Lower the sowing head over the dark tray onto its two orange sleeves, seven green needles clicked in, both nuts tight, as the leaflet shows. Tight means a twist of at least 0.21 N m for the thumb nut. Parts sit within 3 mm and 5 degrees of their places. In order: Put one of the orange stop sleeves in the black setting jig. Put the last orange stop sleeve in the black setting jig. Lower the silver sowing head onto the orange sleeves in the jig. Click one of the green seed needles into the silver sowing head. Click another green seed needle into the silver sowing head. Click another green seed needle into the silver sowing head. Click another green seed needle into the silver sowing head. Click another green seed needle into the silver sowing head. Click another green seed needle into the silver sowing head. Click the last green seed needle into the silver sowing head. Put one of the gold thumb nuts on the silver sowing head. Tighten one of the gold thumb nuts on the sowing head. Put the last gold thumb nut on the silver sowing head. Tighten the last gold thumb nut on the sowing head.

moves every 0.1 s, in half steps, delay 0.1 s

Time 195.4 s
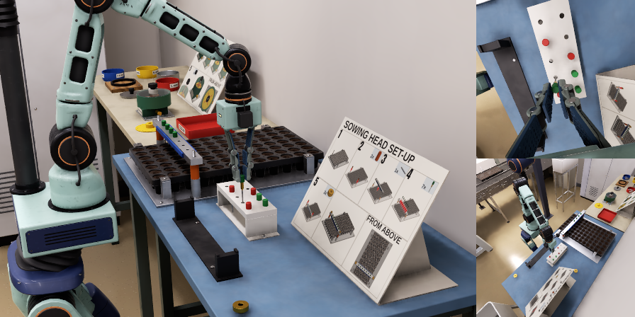C520 R498657669500600500594500534013e421546666

R482452562
R478462582
R475466594
R472472597
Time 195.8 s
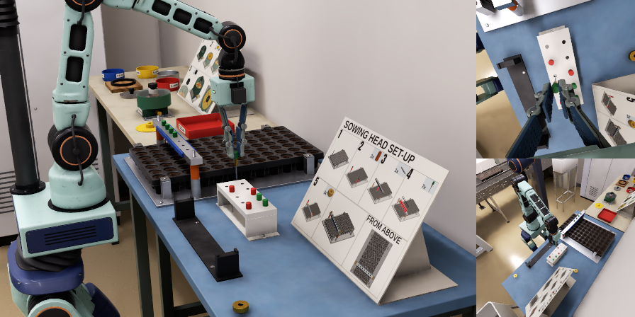C520 R494646683500600500594500534013e414544666

R470478595
R468480597
R466482595
R461482592
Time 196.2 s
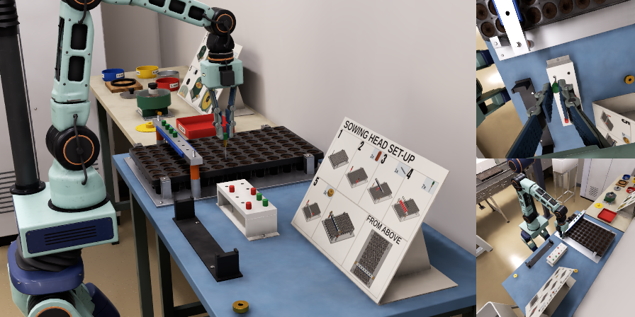C520 R486641707499600499594501534013e412544668

R457480591
R449480589
R445480584
R438480581
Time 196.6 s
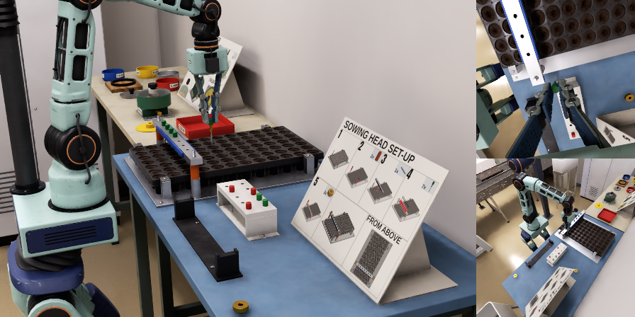C520 R475636727500600499594501534013e411544671

R436482579
R436484579
R436488579
R443496568
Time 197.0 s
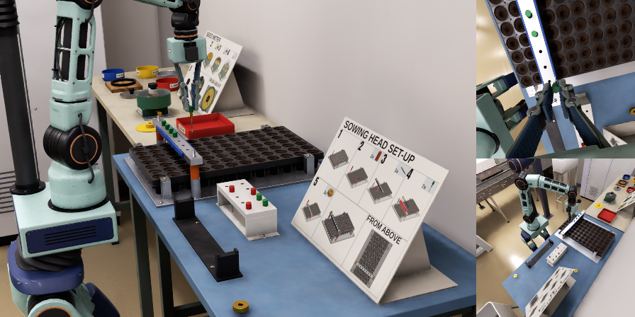C520 R463633742500600499594501534013e410545673

R453504557
R472516535
R488522517
R495516505
